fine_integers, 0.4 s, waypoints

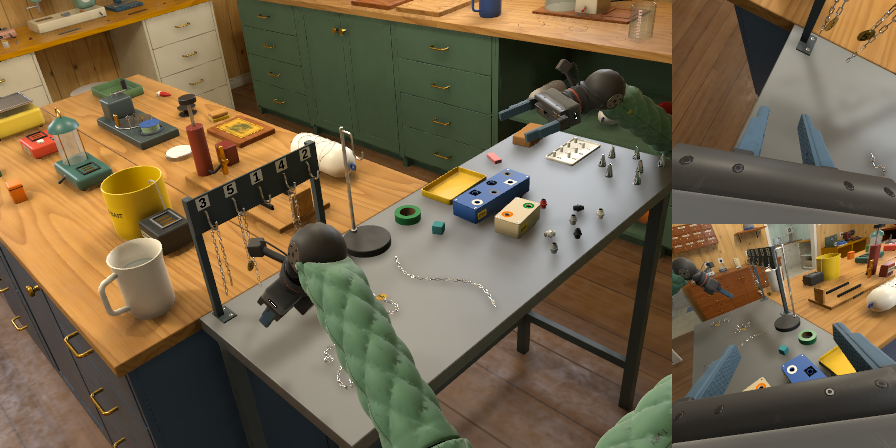R 669 26 205, 46 87 -19, 89 -46 2, 110. L 688 702 100, 58 13 -80, 22 -98 0, 35. Camera -89 1128 799, 68 -51 -52, -66 -75 -12
66892,2571,20538,-17226,-10635,-14419,11000,68758,70236,10046,-29008,-3264,-9641,3544

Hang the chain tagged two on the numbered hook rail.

66827,2514,20574,-17206,-10635,-14444,11000,54778,64598,7032,-30172,-1055,-8227,3944
